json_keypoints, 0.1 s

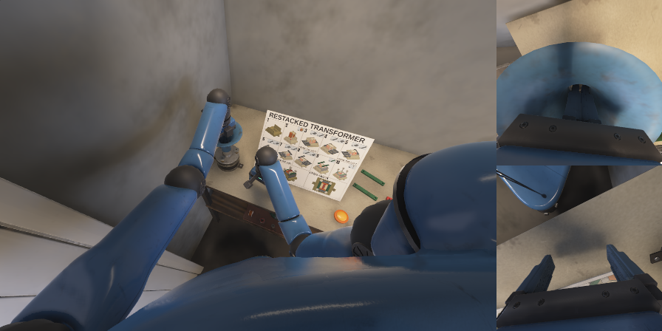R 438 -191 44, 0 0 -100, 80 60 0, 94. L 638 -83 155, 0 0 -100, 42 -91 0, 4. Base. Head -17 57. Camera 97 -21 798, 52 -16 -84, -30 -96 0
{"right": {"points": [438.0, -191.6, 163.5, 392.4, -225.5, 43.4, 483.5, -157.0, 43.6]}, "left": {"points": [638.8, -83.0, 275.4, 643.4, -93.8, 155.4, 633.3, -72.0, 155.5]}, "base": [0.0, 0.0, 0.000], "head": [-0.301, 0.999]}

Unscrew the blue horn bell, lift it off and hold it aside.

{"left": {"points": [638.7, -83.2, 275.6, 639.6, -107.9, 155.6, 636.9, -58.0, 155.7]}}
